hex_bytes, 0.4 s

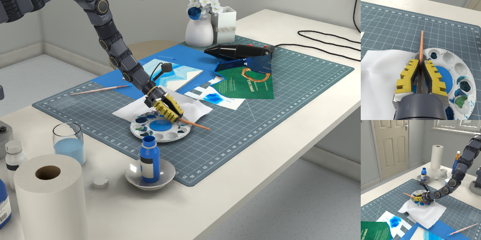R -8 683 1246, 70 54 -46, -55 0 -84, 2. Camera 715, 1 49 87, 100 -1 0

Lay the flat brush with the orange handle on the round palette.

7E07FC818800800800FFF
